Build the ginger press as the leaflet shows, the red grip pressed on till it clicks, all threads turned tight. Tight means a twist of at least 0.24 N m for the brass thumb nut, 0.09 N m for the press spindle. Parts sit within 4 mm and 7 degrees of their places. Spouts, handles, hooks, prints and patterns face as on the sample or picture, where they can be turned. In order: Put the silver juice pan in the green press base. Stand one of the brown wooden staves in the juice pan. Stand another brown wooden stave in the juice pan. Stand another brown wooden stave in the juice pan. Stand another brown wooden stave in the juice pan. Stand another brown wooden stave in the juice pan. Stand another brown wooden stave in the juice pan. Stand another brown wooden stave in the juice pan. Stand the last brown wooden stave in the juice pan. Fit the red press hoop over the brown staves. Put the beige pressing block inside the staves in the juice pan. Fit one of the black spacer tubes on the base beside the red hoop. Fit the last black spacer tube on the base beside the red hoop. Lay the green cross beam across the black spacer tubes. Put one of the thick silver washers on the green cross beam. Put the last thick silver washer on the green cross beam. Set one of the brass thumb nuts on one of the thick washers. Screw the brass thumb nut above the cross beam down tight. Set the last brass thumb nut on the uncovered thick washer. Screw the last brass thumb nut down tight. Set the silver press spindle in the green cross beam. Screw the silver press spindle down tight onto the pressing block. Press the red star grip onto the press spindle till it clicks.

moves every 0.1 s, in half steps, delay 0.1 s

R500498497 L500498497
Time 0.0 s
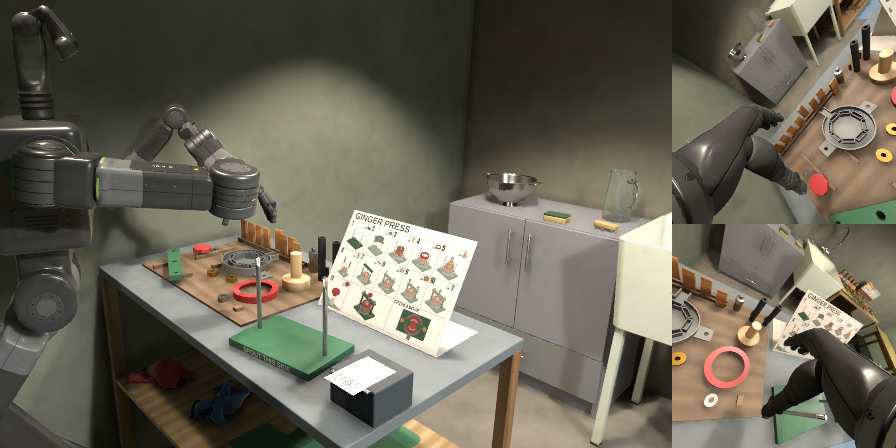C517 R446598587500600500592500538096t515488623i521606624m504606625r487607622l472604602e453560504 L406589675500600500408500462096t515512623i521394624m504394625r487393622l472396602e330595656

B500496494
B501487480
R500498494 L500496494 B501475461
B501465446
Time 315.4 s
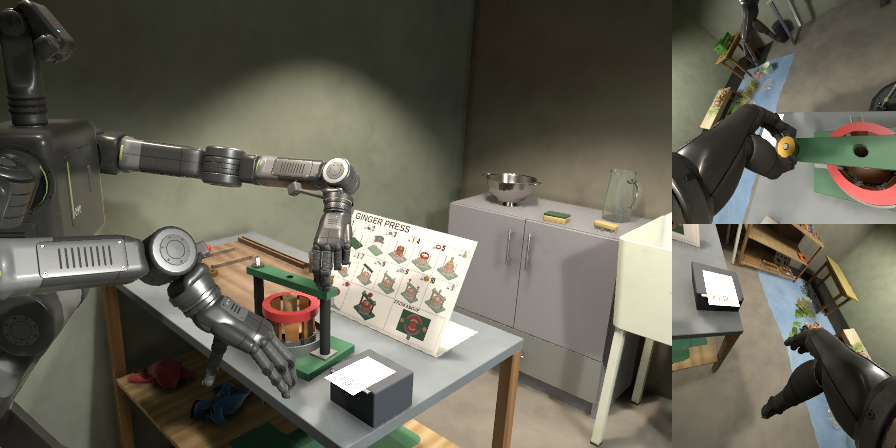C517 R471613425500600500600500496096t515488623i521606624m504606625r487607622l472604602e386552377 L498609516500600500516500599026t515475624i524434625m506435625r490458556l478458551e435561571

Lt500486496i499506498m500506498
Lt500486497
hold
hold
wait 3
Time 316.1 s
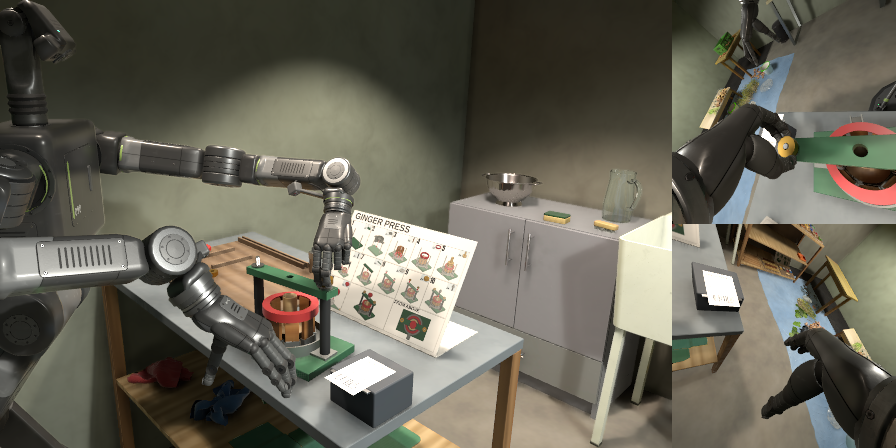C517 R471613425500600500600500496096t515488623i521606624m504606625r487607622l472604602e386552377 L498609516500600500516500599026t515475624i524433625m506434625r490457556l478458551e435561571

L497494503t500493498i500503499m500503499
Lt500501500i500501500m500501500
Li500499500m500499500
L497494503500496500500t500502500i500498500m500499500
L497496503501472499500t500502500i500498500m500498500
L497500503501444499500t500502500i500497500m500497500e490508582
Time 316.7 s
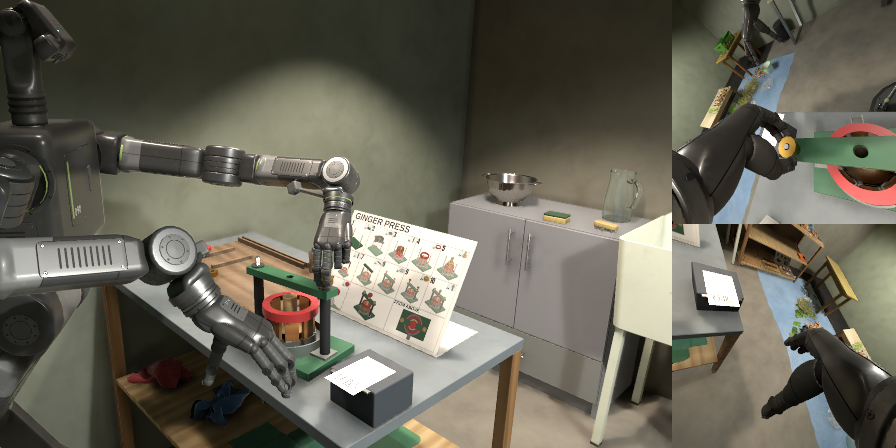C517 R471613425500600500600500496096t515488623i521606624m504606625r487607622l472604602e386552377 L498609516500600500514500599030t514477624i524432625m506433626r490457556l478458551e435560572

L496502504500426500500t500503500m500496500
L497500503497420500500t500502500m500496500r500501502l500501501
L497498500497420500500i500498500r500501504l500501504
L496496499497418500500r500501503l500501503e490464548
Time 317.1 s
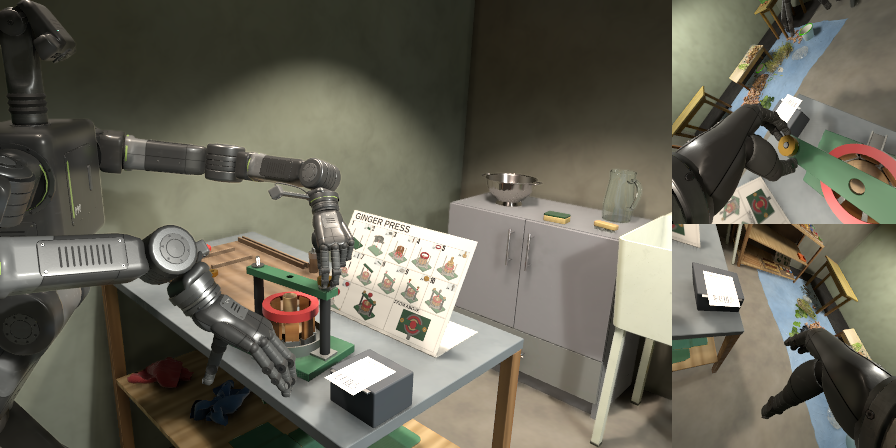C517 R471613426500600500600500496096t515488623i521606624m504606625r487607622l472604602e386552377 L498609517500600501465500594036t514480624i524429625m506428626r490458557l478459551e432561588

L496496499500418500500e494464530
L497498500500416500500t501500500r500500502l501502503e497494509
L497498500499416501500e498532493
L499498501497406500500r500503504l501500502e505540472
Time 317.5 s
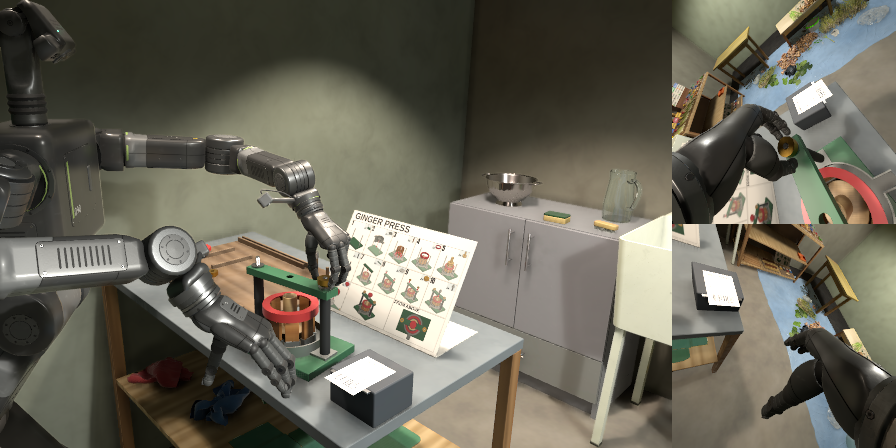C517 R471613425500600500600500496096t515488623i521606624m504606625r487607622l472604602e386552377 L497609516500600501421499561037t515480624i524428625m506428626r490459560l478461555e431557594

L499500501500392500500r500502504l500500502
L500496500501382499500
L499496501501382499500l500501502
L497496503501414499500r500499502l501500502
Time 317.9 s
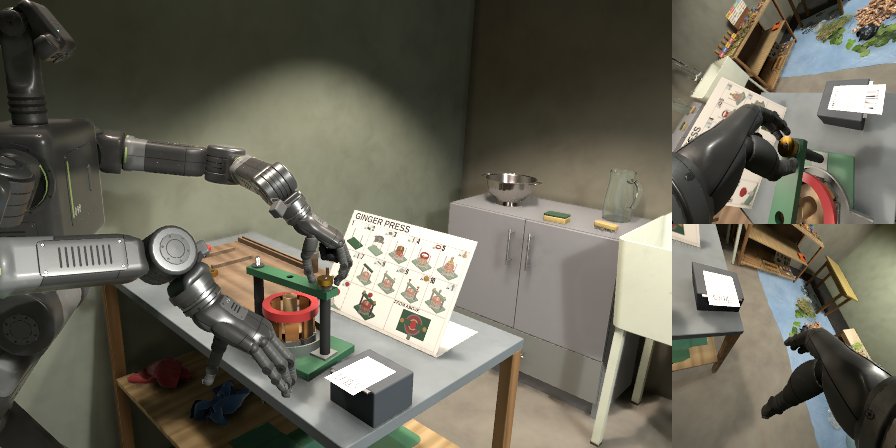C517 R471613425500600500600500496096t515488623i521606624m504606625r487607622l472604602e386552377 L498609516500600500400500492037t515480624i524428625m506428626r490461564l478461558e433562586

L497498503500458500500
Le503492489
hold
hold
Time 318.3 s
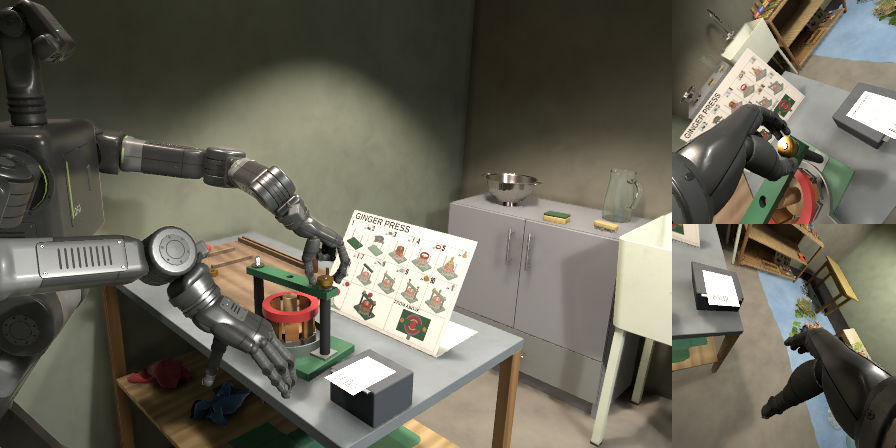C517 R471613425500600500600500496096t515488623i521606624m504606625r487607622l472604602e386552377 L498609516500600499406500465037t515480624i524428625m506428626r490460566l479461559e434562578

hold
hold
hold
L499498501
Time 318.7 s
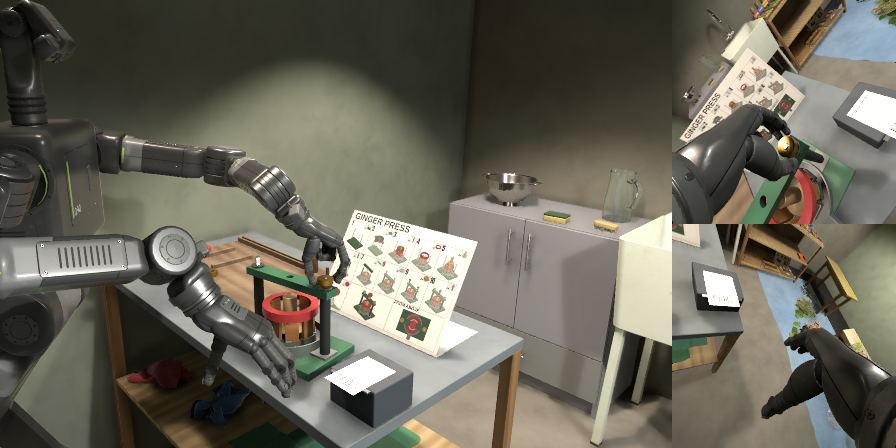C517 R471613425500600500600500496096t515488623i521606624m504606625r487607622l472604602e386552377 L497609516500600500406500465037t515480624i524428625m506428626r490460566l479461559e434562578

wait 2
Lt500498500i500501500m501502499
Lt500495500i500504500m501506499
hold
L497498503501504501500t500495500i500504500
L497500503501528501500t500496500i500504500m500499500
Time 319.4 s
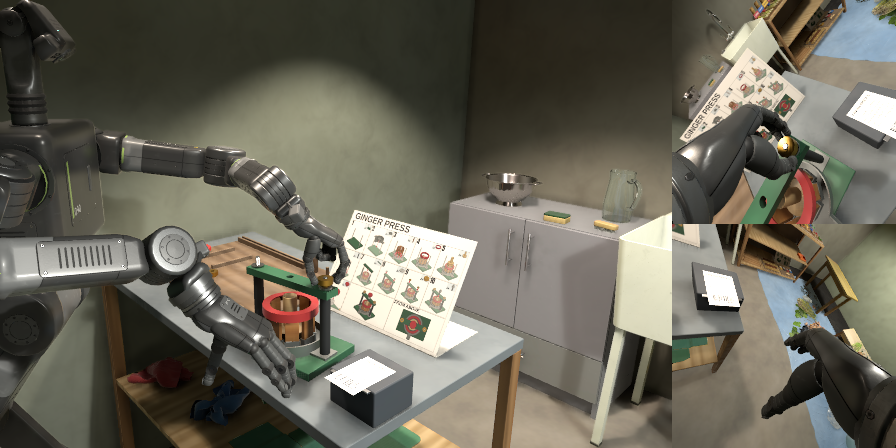C517 R471613425500600500600500496096t515488623i521606624m504606625r487607622l472604602e386552377 L498609516500600500406500465030t515476624i524431625m507431625r490460566l479461559e434562577

L497498503500556500500t500501500i500504500
L497498503499572499500i500504500
L499498504499576499500t499495499i499501500m500502500
L497500503500578500500t500486497i499504499m499506499r500500498l500500498e488498547
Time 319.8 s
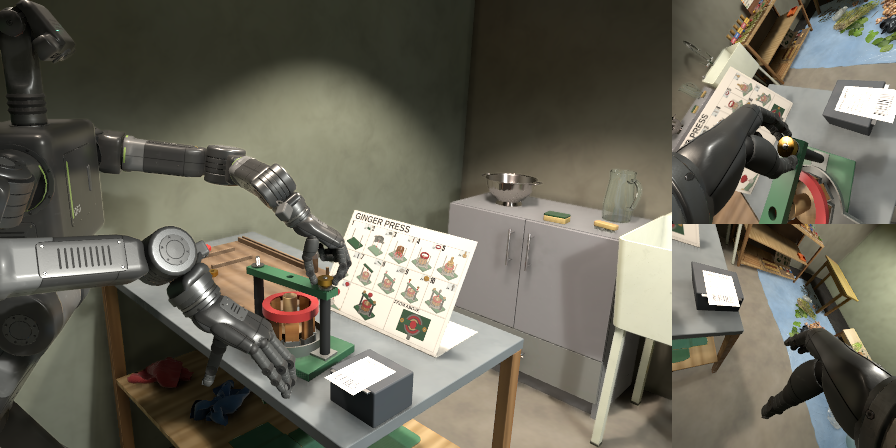C517 R471613425500600500600500496096t515488623i521606624m504606625r487607622l472604602e386552377 L498609516500600500400500495030t516477625i524433625m507431625r490460566l479461559e433562585

L497498500500576500500t501478494i499507498m499509497r500500497
L497498500499576499500i499509497l501500497
L499498501497576500500t501484496i499508498m500506498r500500497
L499498501499578499500t501482495i499509497m500506498r500500497l501499498
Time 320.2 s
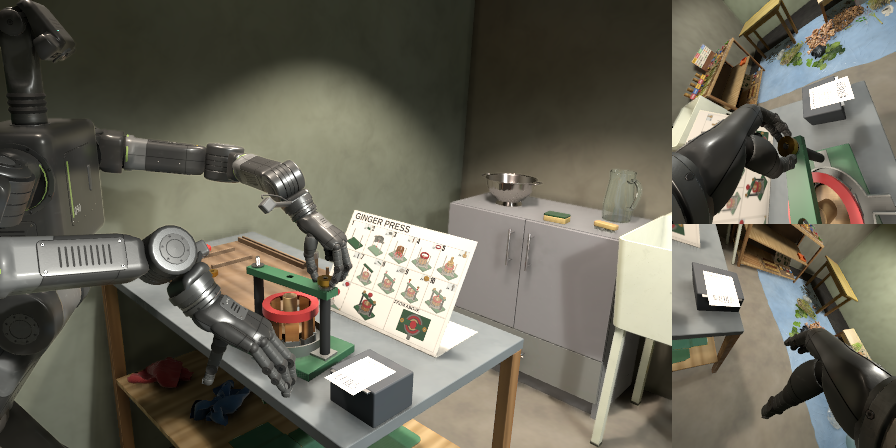C517 R471613425500600500600500496096t515488623i521606624m504606625r487607622l472604602e386552377 L497609516500600501411499545026t515474624i524433625m506433625r490460563l479461557e431562593

L499498501500576500500t501486497i499507498m500504499l500500498
L497498500500576500500r500500497l500500498
L497498500500576500500t501484496i499508498m500505498l500500498
L497498500499578499500t500486496i499507498r500499497l500499498
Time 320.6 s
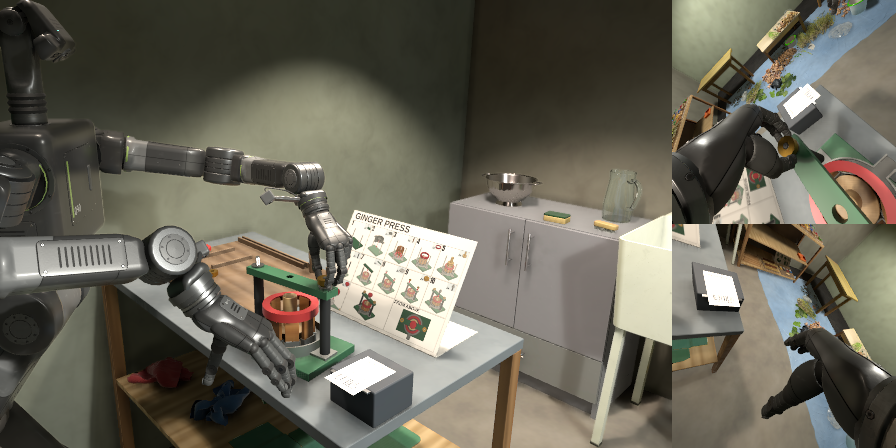C517 R471613425500600500600500496096t515488623i521606624m504606625r487607622l472604602e386552377 L498609516500600500445499584026t516474624i524433625m506433625r490460560l479461555e431565592

L499498501499578499500t500484496i499508498l500499498
L499498501500578500500t501482495i499509498m500506498l500499498
L497498500501572499500t501480494i499510497m500507498r499499498e519466405
L497498500501548499500l500499499
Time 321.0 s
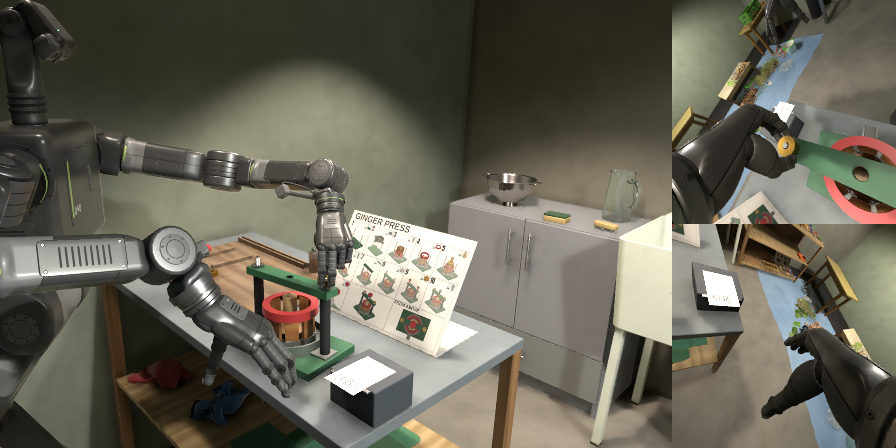C517 R471613425500600500600500496096t515488623i521606624m504606625r487607622l472604602e386552377 L498610516500600500495500600026t516474624i524433625m506433625r490459558l479459552e433565579

hold
L496498502500506500500r500498499
hold
hold
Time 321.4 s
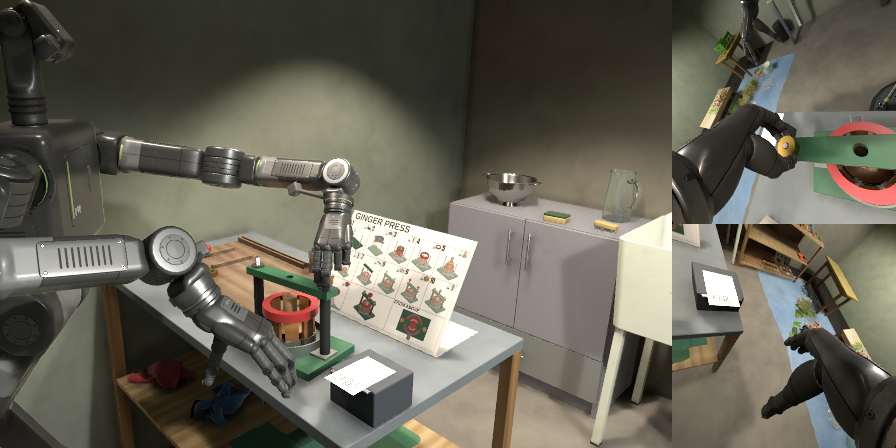C517 R471613425500600500600500496096t515488623i521606624m504606625r487607622l472604602e386552377 L498610516500600500516500599025t516474624i524433625m506434625r490458556l478458551e435561571

hold
L497496500t500490498i499505499m500503499
Lt500499500i500500501m500501500
Lt500501500i500499500m500499500
L497496503501494499500t500501500i500498500m500498500
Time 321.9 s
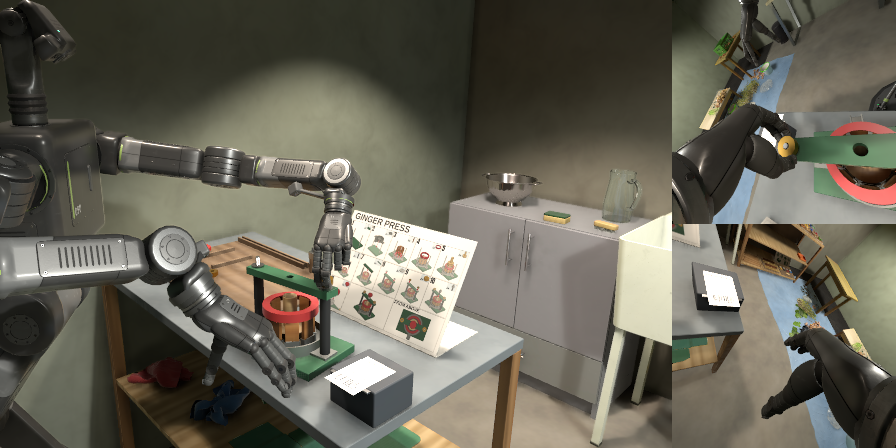C517 R471613425500600500600500496096t515488623i521606624m504606625r487607622l472604602e386552377 L498609516500600500517500599027t516475625i524433625m506434625r490457556l478458551e435561570

L499498504501470499500t500501500i500497500m500497500
L499500504501444499500t500501500i500497500m500497500e491510585
L496500504500430500500t500502500m500497500
L494498503499424499500
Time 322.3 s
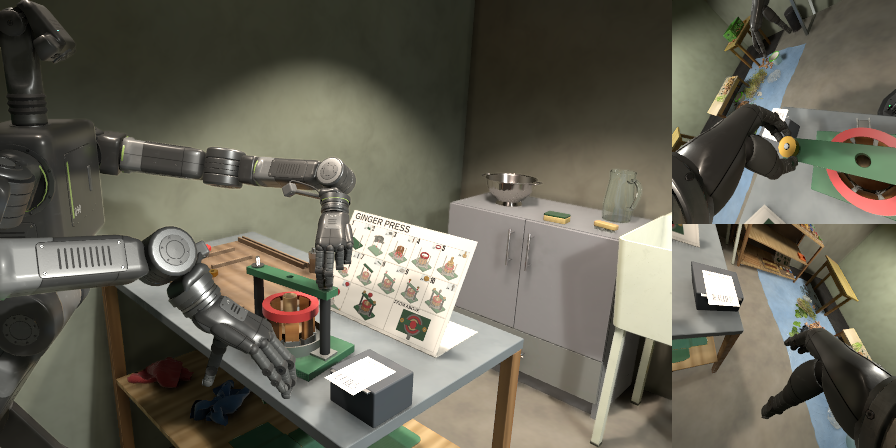C517 R471613425500600500600500496096t515488623i521606624m504606625r487607622l472604602e386552377 L498610516500600501492499600033t516478625i524430625m506431625r490457556l478458551e433562583

L496498502499418499500i500499500m500498500r500501501l500501501
L497498500497416500500i500499500m500498500r500500503l500501504
L497496500497416500500i500499500r500501504l500501503
L497496500499416501500i500499500r500503505l501501506e499486510
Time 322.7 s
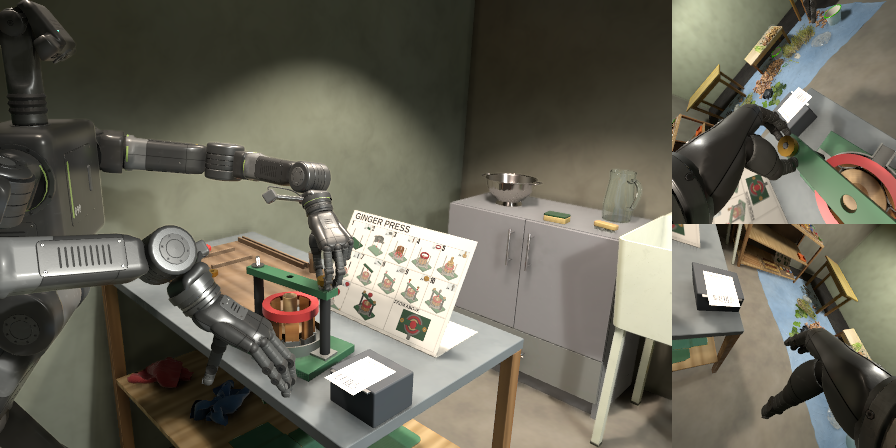C517 R471613425500600500600500496096t515488623i521606624m504606625r487607622l472604602e386552377 L498610516500600501447500585036t516479625i524429625m506428625r490458557l478459552e431561593

L497496500500410500500i500499500r500502506l501501504
L499498501500406500500l501501504
L500496500500400500500r500499503l500500502
L499498501500392500500r500500502
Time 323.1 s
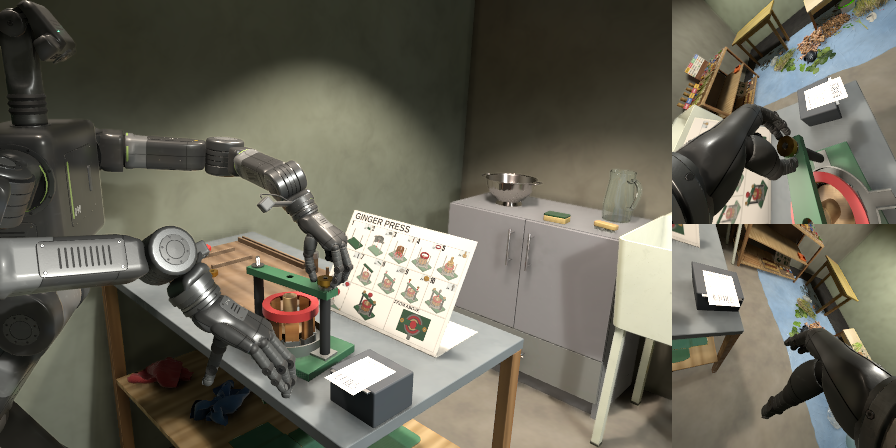C517 R471613425500600500600500496096t515488623i521606624m504606625r487607622l472604602e386552377 L497610516500600501408500540037t516479625i524428625m506427625r490460564l479461558e432558593

L499498501500386500500l500500501
L499498501501386499500e515498401
L499498501501398499500
L497498503501436499500
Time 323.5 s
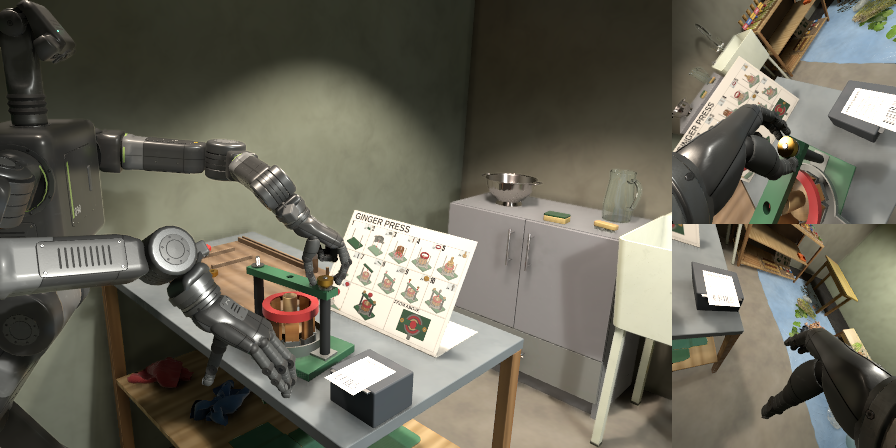C517 R471613425500600500600500496096t515488623i521606624m504606625r487607622l472604602e386552377 L498609516500600500409500458037t516479625i524427625m506427625r490460566l478461560e435558573

L496500504501474501500
L496498504
hold
Lt499498499i500501500
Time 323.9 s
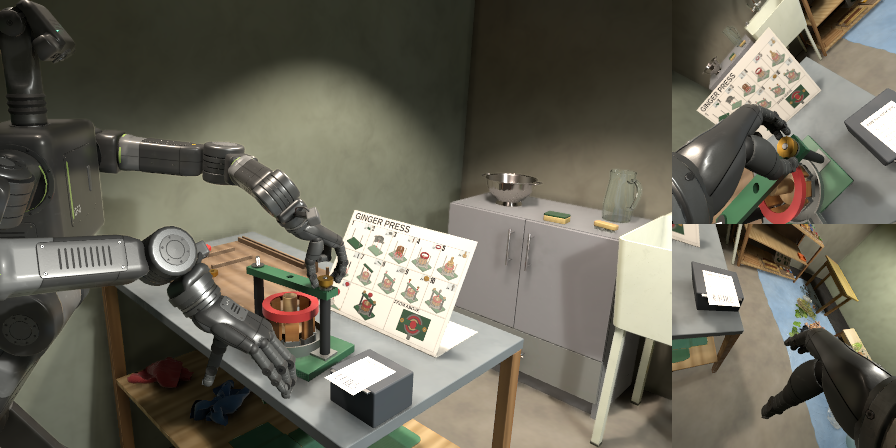C517 R471613425500600500600500496096t515488623i521606624m504606625r487607622l472604602e386552377 L498609516500600501419500442037t516479625i524427625m506427625r490460566l478461560e435558570

Lt499494499i500505500m500504500
L499496501497500500500t499494500
Lt500496500i500505500m500504500
L497496503t500502500i500505500m500504500
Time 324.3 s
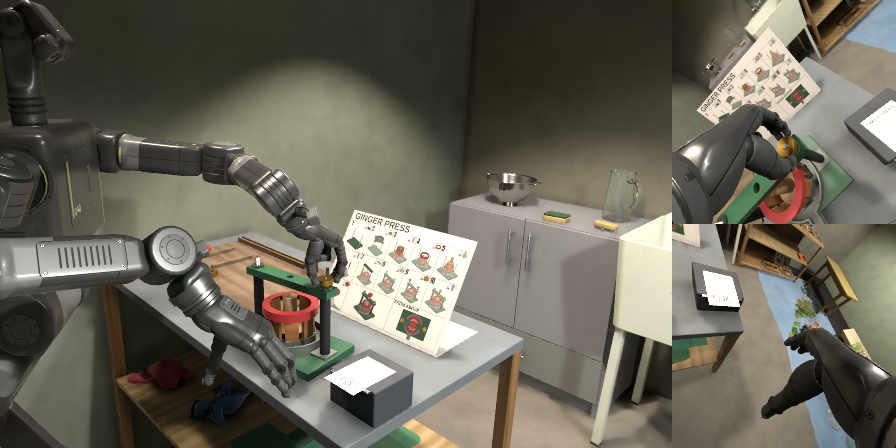C517 R471613425500600500600500496096t515488623i521606624m504606625r487607622l472604602e386552377 L498609516500600500419500442030t515475624i524431625m506430625r490460566l478461560e435558570

L497496503500522500500i500501500m500504500
L497498503500550500500t501493499i499503499m500501499
L496498502500570500500t501485497i499506498m500504498r500500498l500500498e496492562
L496498499500576500500t502478495i499510497m500507497r500500497l501500497
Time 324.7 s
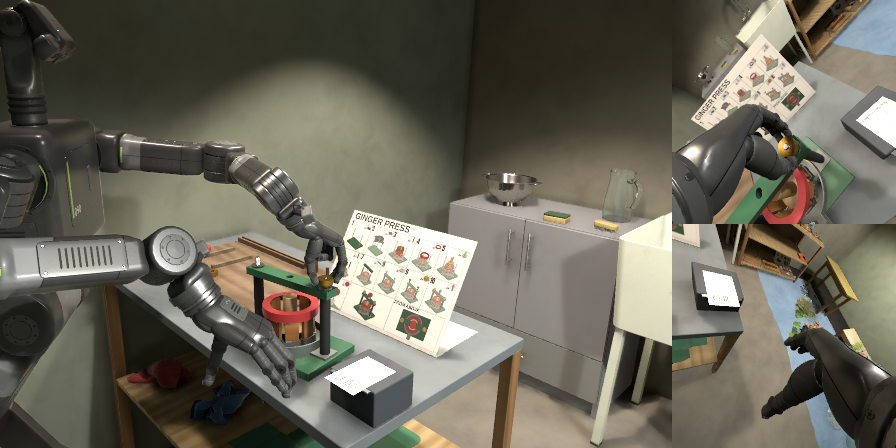C517 R471613425500600500600500496096t515488623i521606624m504606625r487607622l472604602e386552377 L498609516500600500411500454029t515477624i524432626m506433625r490460566l478461560e435558574

L499496501500576500500i499510497m500509497
L500498503499576499500t500481495m500510497r500500497l501499497
L500498503499576499500i498510498r500500497
L499498501500576500500l500500498e488500541
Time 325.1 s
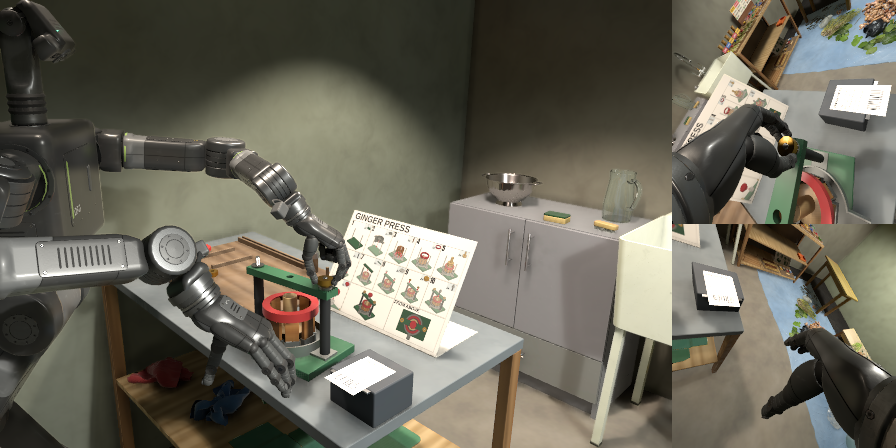C517 R471613425500600500600500496096t515488623i521606624m504606625r487607622l472604602e386552377 L497609516499600500400499505025t516473624i524434625m506433625r490460562l479460557e433558587

L499498501499576501500t499481494r500500497l500500498
L500498503499576501500
L500498503499576499500i499509497r500499497l500499498
L499498504499576499500t499483495i499507498m500508497l500499498
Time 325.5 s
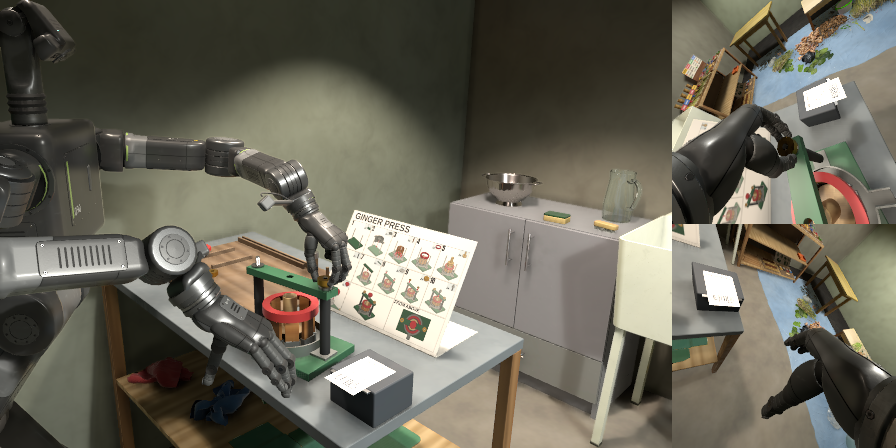C517 R471613425500600500600500496096t515488623i521606624m504606625r487607622l472604602e386552377 L497609516499600500416499554025t516474624i524434625m506433625r490460559l479460554e431559593

L500498503499576499500t499481494i499508497l500499498
L499498501500576500500m500509497r499499499
L499498501500576500500t499480494l500499499
L499498501500576500500r500499499
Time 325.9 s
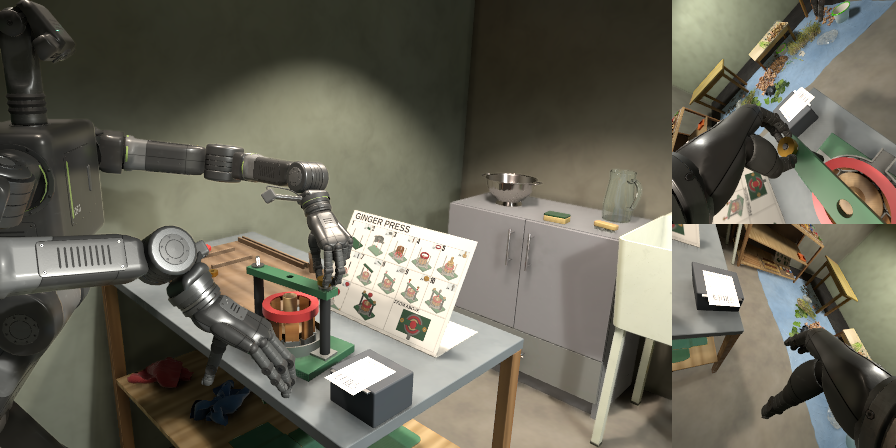C517 R471613425500600500600500496096t515488623i521606624m504606625r487607622l472604602e386552377 L497609516500600500454500589025t516474624i524434625m506433625r490459557l478459552e431563591

L501498501500576500500
L500498500500576500500
L499498501500558500500t498481494r499499499e514468413
L497498500500530500500
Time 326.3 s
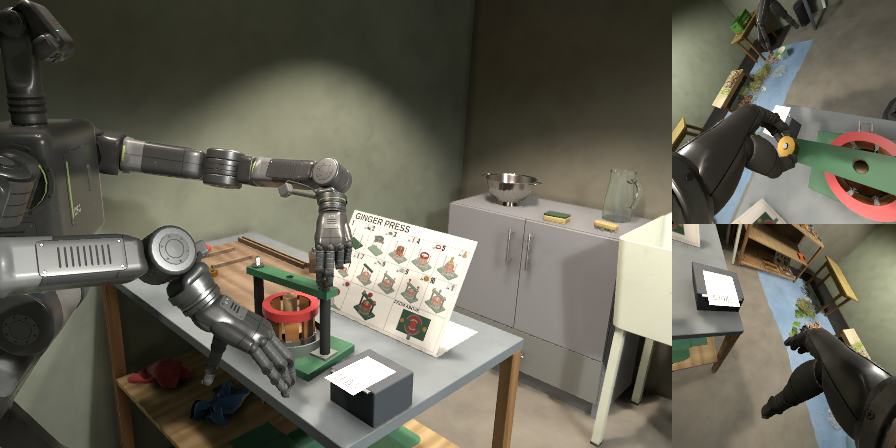C517 R471613425500600500600500496096t515488623i521606624m504606625r487607622l472604602e386552377 L497609516500600500503500600025t517474624i524434625m506433625r490458556l478458551e434563576

hold
hold
hold
L500496500t498486497i499506499m500506498
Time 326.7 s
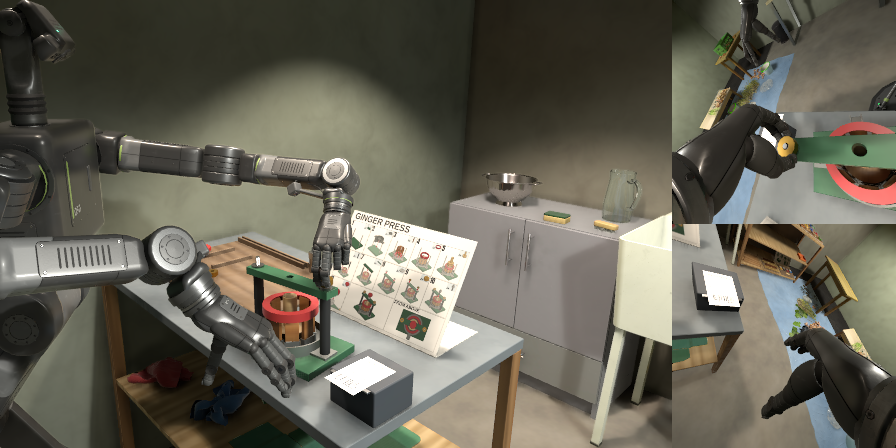C517 R471613425500600500600500496096t515488623i521606624m504606625r487607622l472604602e386552377 L497609516500600500516500599025t516473624i524434625m506433625r489457556l478458551e435560571

Lt499496499i500502499m500502499
Lt500501500i500499500m500499500
L499496501503494500500t500501500i500499500
L499496501503470500500t499501500i500498500m500498500
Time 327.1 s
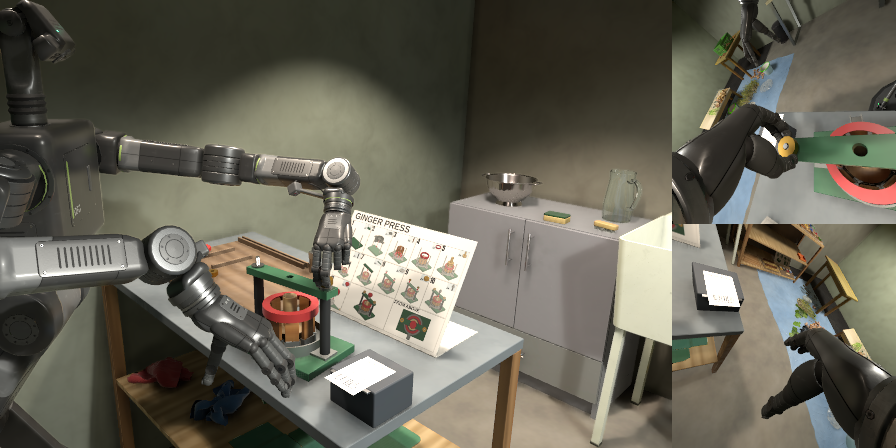C517 R471613425500600500600500496096t515488623i521606624m504606625r487607622l472604602e386552377 L498609516500600500516500599027t517475624i525433625m506432625r489457556l478458551e435560570

L497498503501444501500t499501500i500498500m500497500
L494500503499430501500t499503500i500496500m500496500e484506592
L494498503499424499500i499497500
L494498500499420499500r500501501l500501501
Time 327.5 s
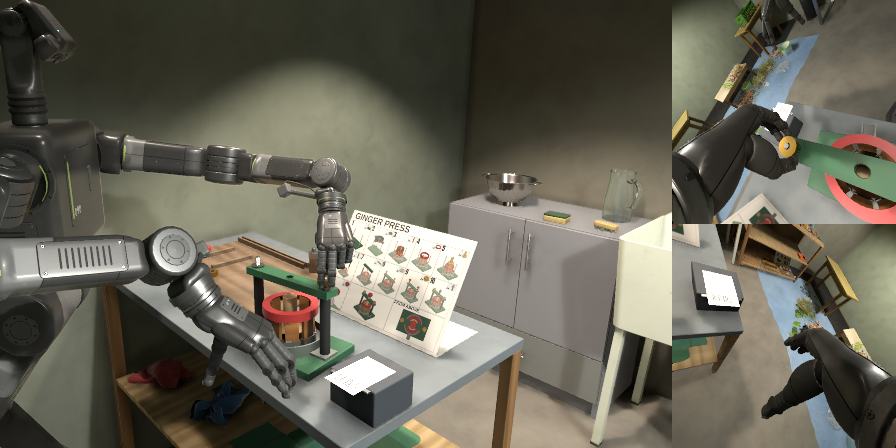C517 R471613425500600500600500496096t515488623i521606624m504606625r487607622l472604602e386552377 L498609516499600501485499599032t516477625i525430625m506429625r489457556l478458551e434561583

L496498499499418499500t499501500r501503503l500500503e490464548
L496498499499418501500i500499500r500502506l500501504
L497496500499418501500i500499500r500501504l501502506e496486513
L497496500499416501500m500499500r500500503e498526496
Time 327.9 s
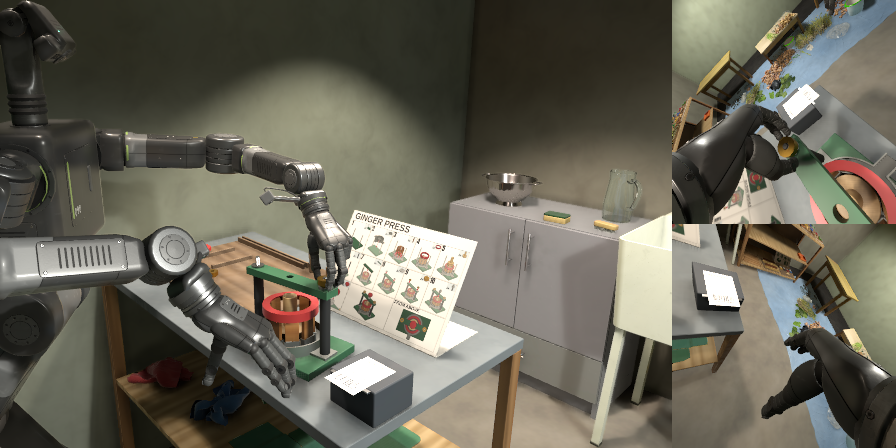C517 R471613425500600500600500496096t515488623i521606624m504606625r487607622l472604602e386552377 L497610516500600501436499577037t516479625i524428625m506428625r490460559l478458554e431555594

L499498501500406500500r500499504l501501502e502550474
L500498503500404500500l500500502
L500496503500434497500r500499503
L499496501500472497500r500500502
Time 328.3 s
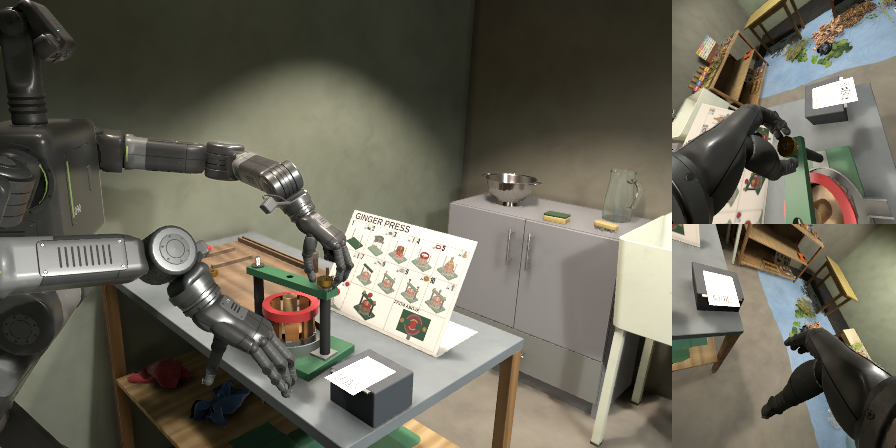C517 R471613425500600500600500496096t515488623i521606624m504606625r487607622l472604602e386552377 L497609516499600500403499526037t515479625i524427625m506427625r490459564l478460558e432561591

hold
Ll501501501
hold
L499498501
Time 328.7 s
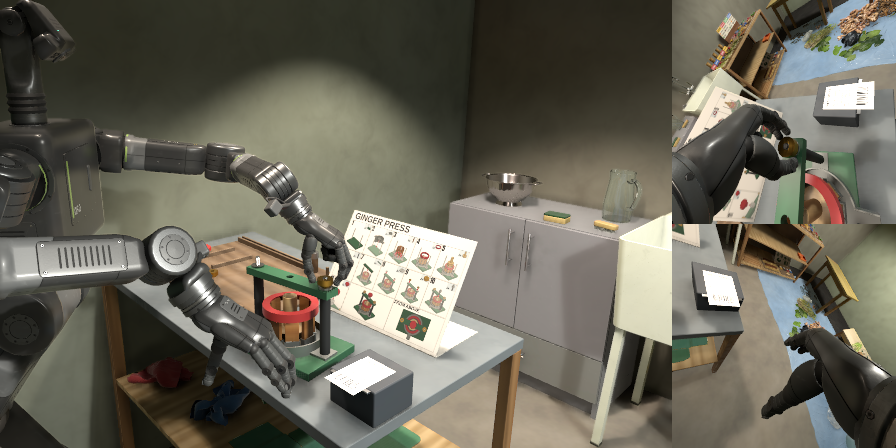C517 R471613425500600500600500496096t515488623i521606624m504606625r487607622l472604602e386552377 L497609516500600500401500514037t515480625i524427625m506427625r490459566l478460559e432561589

Lt500496500i500503500m500503500
L499498501501500501500t500494500i500504500m500505500
Li500504500
Lt499495500i500504500m500505500
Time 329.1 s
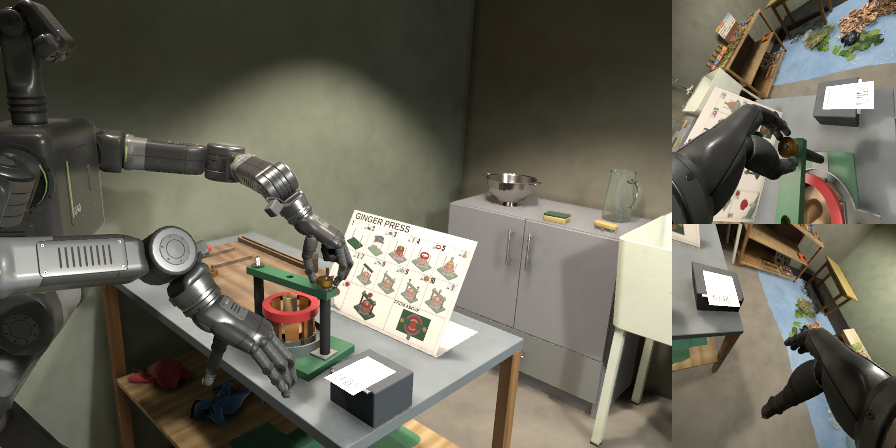C517 R471613425500600500600500496096t515488623i521606624m504606625r487607622l472604602e386552377 L498609516500600500401500514032t516477625i524430625m506429625r490459566l479461560e432561589

L499498501500506500500t500500499i500504500m500505500
L499500501500532500500i500504500m501500500
L497500503500560500500t500497499i499500500m500501499
L497498503500574500500t500488498i499502499m500503498r500500499l500500499
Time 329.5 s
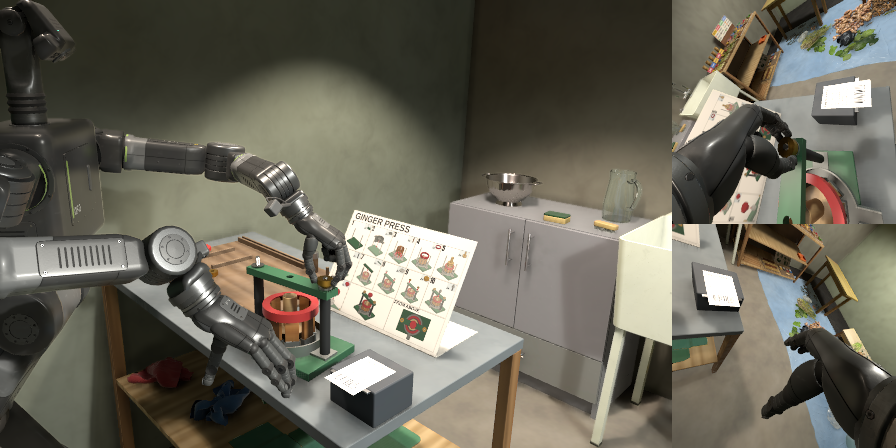C517 R471613425500600500600500496096t515488623i521606624m504606625r487607622l472604602e386552377 L498609516499600501402499522028t516476624i524434625m506433626r490459566l479461560e432561589

L499498504499578499500t500481496i499505499m499508498r500500497l501500497
L499498504497578500500t500477494i499509498m500510497
L500498503497576500500r500500497
L501498501500578500500t499480494i499509497m500510496r500500497l501500497
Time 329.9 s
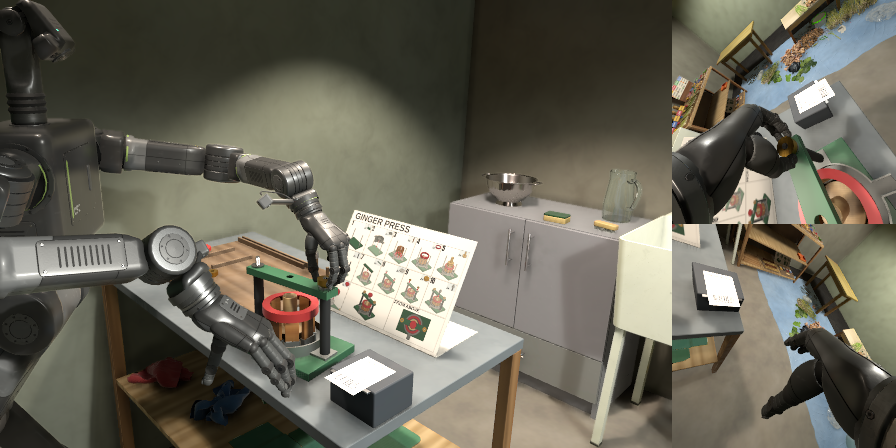C517 R471613425500600500600500496096t515488623i521606624m504606625r487607622l472604602e386552377 L497610516500600501426499567026t517473624i524433625m506432625r490460563l479461558e430563594

L501498501500578500500
L501498501500578500500r500500497
L501498501499578499500r500499497l500500498
L501498501500576500500
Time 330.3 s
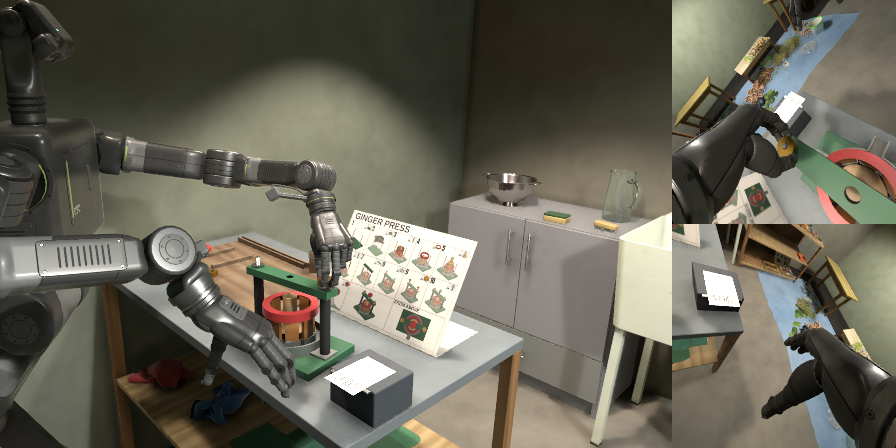C517 R471613425500600500600500496096t515488623i521606624m504606625r487607622l472604602e386552377 L497610516500600501470499595025t517474624i524434625m507433625r490460560l480461555e432565587

L500498500500570500500
L500498500500548500500t497480494r500499498l500499498e510468426
hold
hold
